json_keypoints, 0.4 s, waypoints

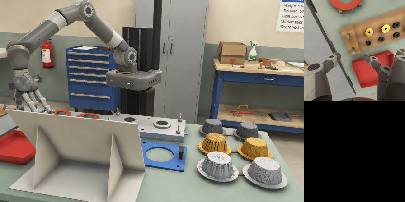R 679 -142 106, -1 5 -100, 4 100 5, 63, tips 0 -53 176, 30 122 160, 0 34 178, -30 122 160. Base. Camera 1376 878 549, -84 -43 -32, -47 88 4
{"arm": {"points": [679.6, -147.5, 226.0, 677.4, -183.7, 104.2, 680.3, -100.3, 108.0], "thumb": [0.0, -52.8, 175.8], "index": [30.3, 121.6, 159.8], "middle": [0.0, 34.0, 178.1], "ring": [-30.3, 121.6, 159.8]}, "base": [0.0, 0.0, 0.000]}

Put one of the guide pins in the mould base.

{"arm": {"points": [678.9, -147.3, 218.9, 678.0, -171.3, 97.7, 680.0, -112.8, 100.3], "thumb": [0.0, -34.3, 175.9], "index": [30.3, 125.1, 156.5], "middle": [0.0, 26.5, 178.1], "ring": [-30.3, 125.1, 156.5]}}
